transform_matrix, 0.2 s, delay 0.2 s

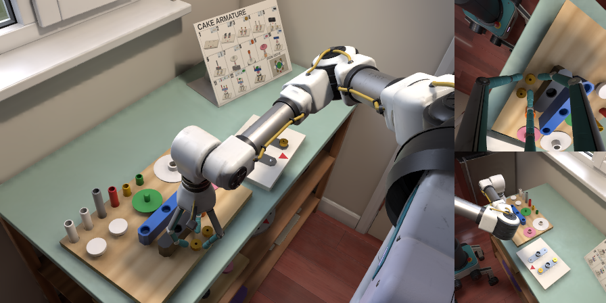R 402 -122 57, -1 0 -100, 100 5 -1, 39, tips 0 -26 200, 22 13 199, -23 13 200. Base. Camera 86 277 830, 39 -62 -69, -81 -58 7
matrix: -0.050 0.999 -0.006 0.402 0.999 0.050 -0.003 -0.122 -0.002 -0.006 -1.000 0.057; gripper: 0.039; thumb: 0.000 -0.026 0.200; index: 0.022 0.013 0.199; middle: -0.023 0.013 0.200
base: 0.000 0.000 0.000

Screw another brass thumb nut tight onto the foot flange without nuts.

matrix: -0.050 0.999 -0.005 0.403 0.999 0.050 -0.002 -0.121 -0.002 -0.005 -1.000 0.037
